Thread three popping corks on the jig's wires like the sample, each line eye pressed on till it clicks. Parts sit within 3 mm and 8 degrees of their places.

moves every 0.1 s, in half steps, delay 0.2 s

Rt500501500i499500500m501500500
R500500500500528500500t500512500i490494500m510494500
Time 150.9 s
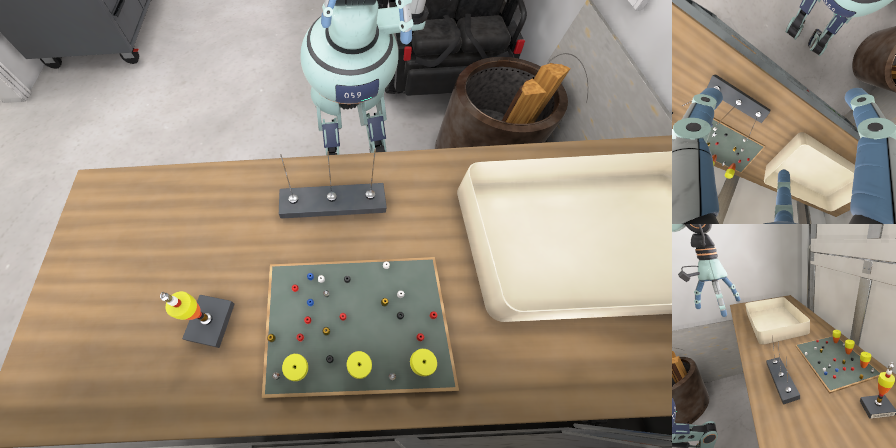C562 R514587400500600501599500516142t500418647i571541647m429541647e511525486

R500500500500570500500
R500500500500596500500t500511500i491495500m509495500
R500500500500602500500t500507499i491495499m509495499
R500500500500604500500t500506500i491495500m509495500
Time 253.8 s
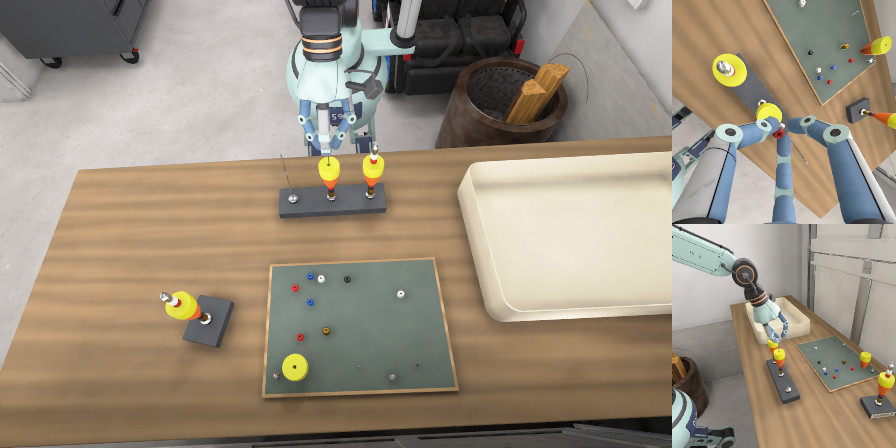C562 R492618354499594467412483456014t500485647i512507645m486508646e497526456

R500524500
R500530500
R500534500
R500522500
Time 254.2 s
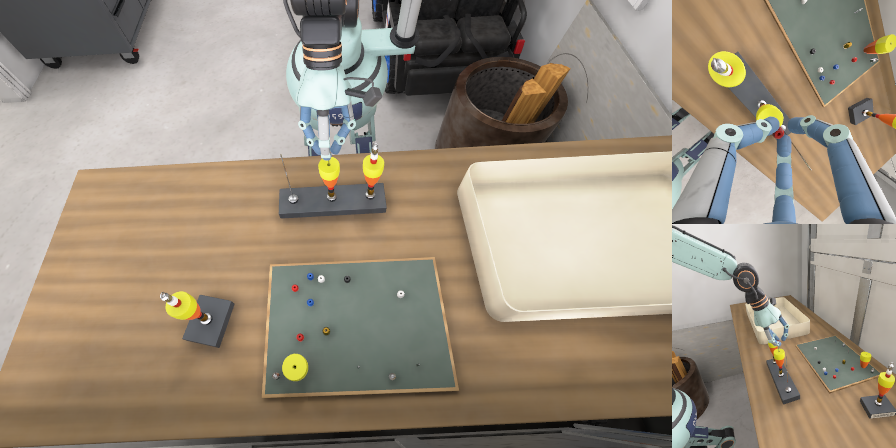C562 R492622354499594467412483456014t500485647i512507645m486508646e497527454

hold
hold
R500482482m501498499
R501470459500498500500t500501500m500499500
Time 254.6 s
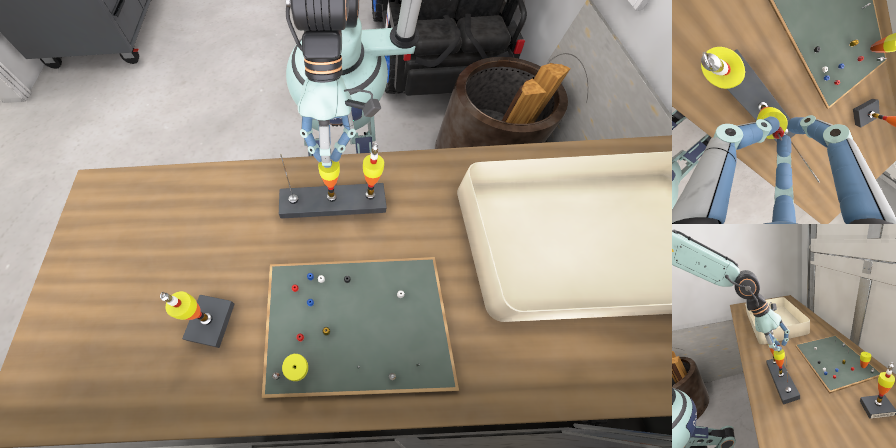C562 R492626354499594467412483456014t500485647i512507645m486508646e497527452

R509480430500496500500t500497500i502501500m498502500
R517500412500494500500t500488501i509505501m492506501
R529526410500492500500t500489500
R543546415498492500500i508505501
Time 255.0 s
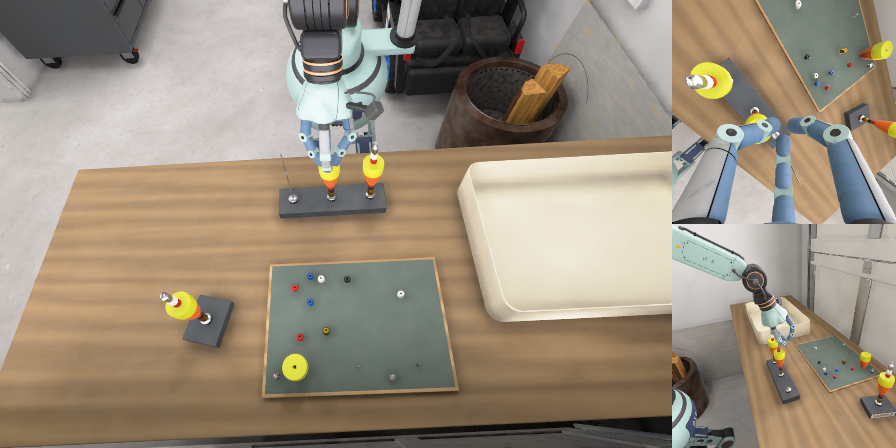C562 R494622344500594467413483454015t500484646i512507645m486508646e497530442

R554556422498492500500m497502500
R560556429498490500500
R565556432498490498500
R567556434498492498500
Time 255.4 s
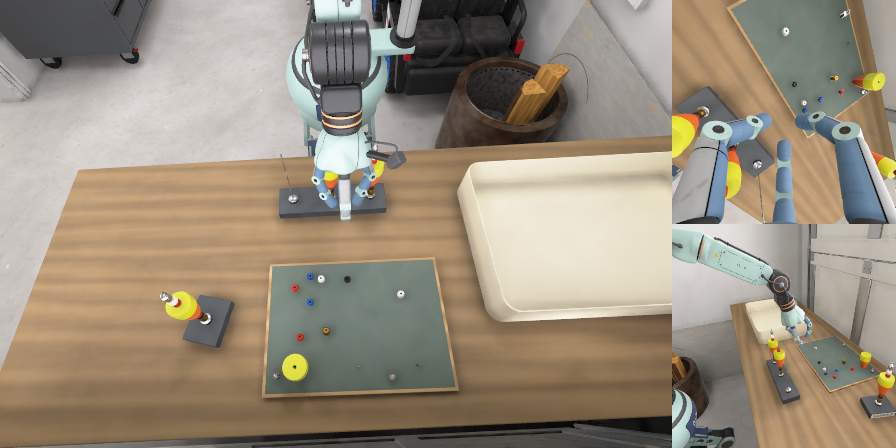C562 R502630327501594467415483449033t500475646i521512646m479512647e498536427

R565554434498492500500
R567558434498490500500
R562564437498490498500
R551568442498492498500
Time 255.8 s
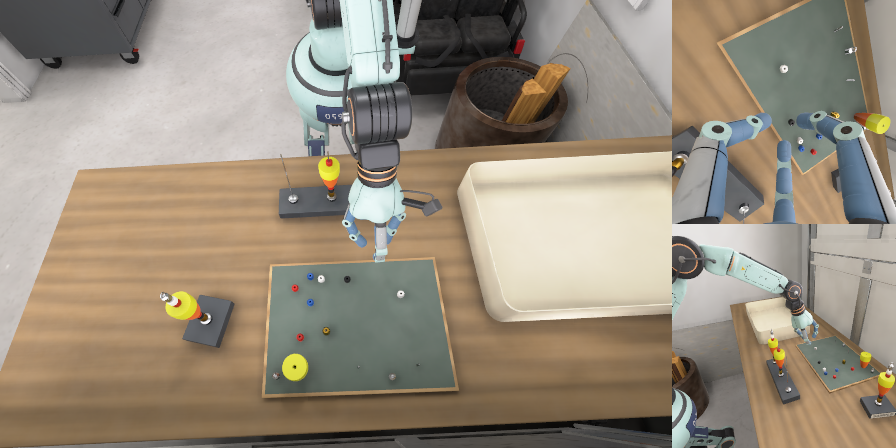C562 R517644311503594467419483443034t500475646i522513647m478513647e505550408

R535562455498494498500
R518552471498494498500
R507528486
R501510496
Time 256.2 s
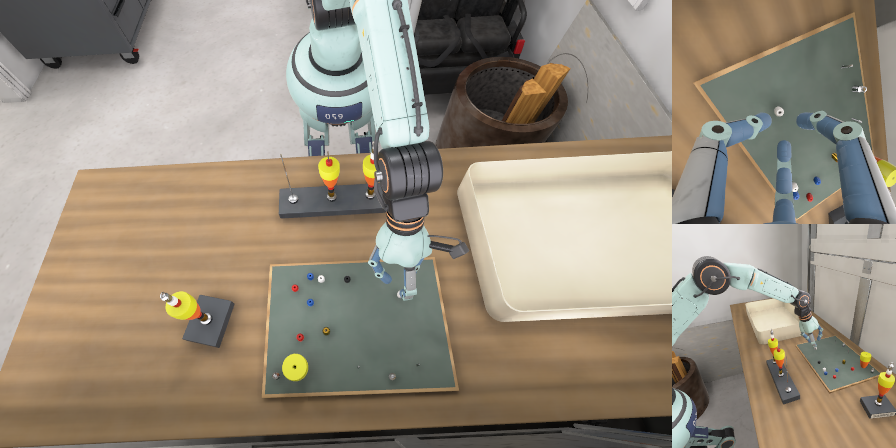C562 R527657300506594467423483439034t500475646i522513647m478513647e508563397

hold
hold
hold
hold
hold
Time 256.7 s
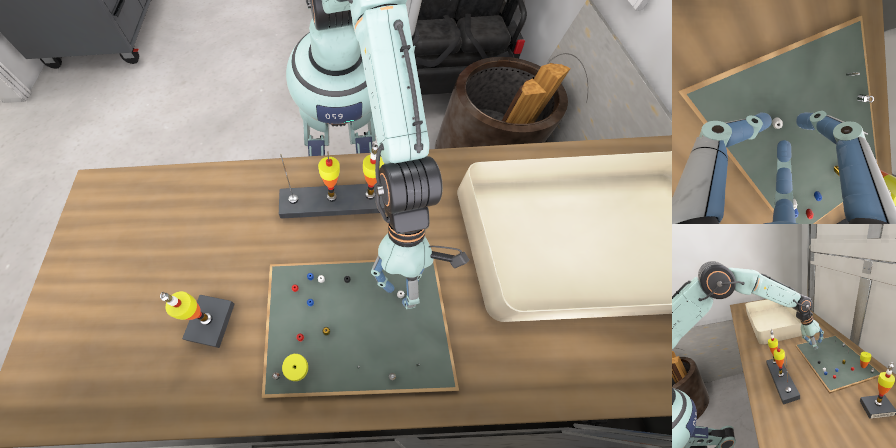C562 R528660299506594466423483438034t500475646i522513647m478513647e509563397

R499514496t500510500i491495500m505497500
R500528492
R500528492t500505500i496497500
R501518494t500504500i496498500m505497500
R502508498t500501500i499499500m501499500
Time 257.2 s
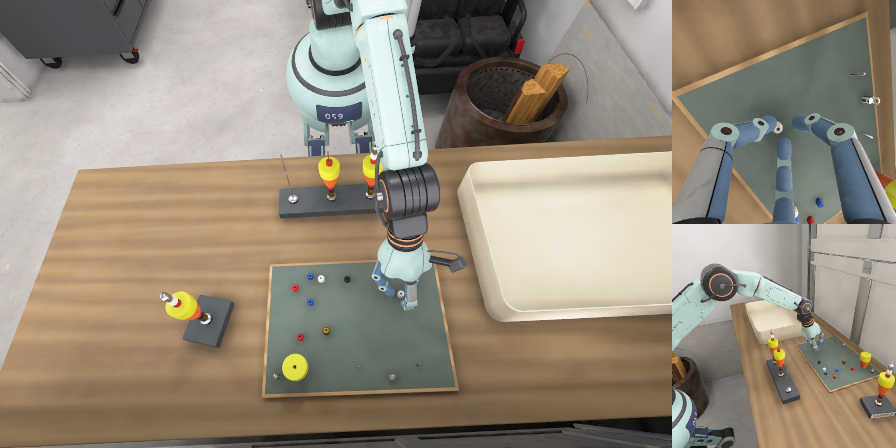C562 R528664298506594466423483438021t500483647i515509647m482511647e509565395

R500504500t500503499i496498498m502498498
Rt500501500i499499500m501499500
Rt500502499i497498499m504498499
R500496500
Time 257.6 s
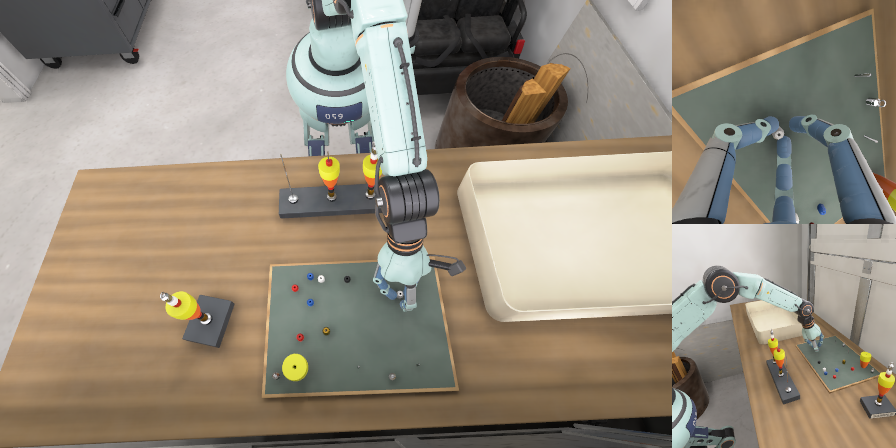C562 R528665297506594466423483438016t500485646i513507646m485509646e509567394

R498488502
R497470513m502498499
R491452525500502500500
R482436541500504500500m501497499
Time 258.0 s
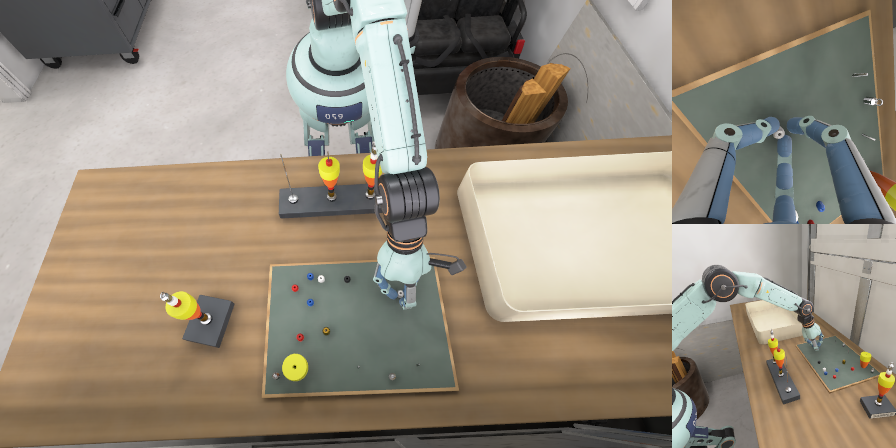C562 R527663298506594466423483438013t500485646i511506646m487509646e509566395

R471430554500504502500
R465430563500506502500
R461434566502508500500
R460436568502508500500
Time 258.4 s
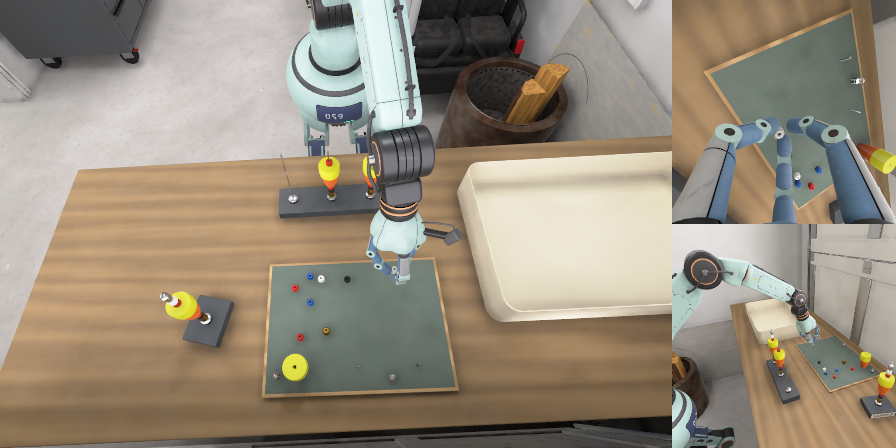C562 R523650307505594465422482440013t500485646i511506646m486508646e506555404

R458436569502508500500
R458438569502508500500
R460438568502508502500
R460438568502508502500
